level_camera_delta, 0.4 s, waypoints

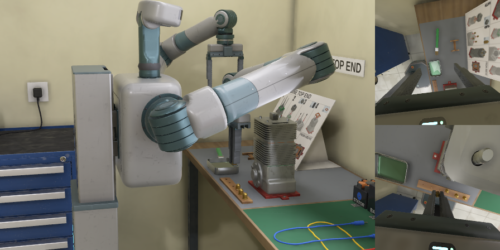R 159 468 1664, 1 100 1, 37 1 -93, 13. L 144 264 1970, 0 100 0, 98 0 22, 108. Base. Camera 1428, 0 21 98, 100 0 0

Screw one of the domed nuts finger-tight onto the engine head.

R537332493499447500487 L500500500 B500500500
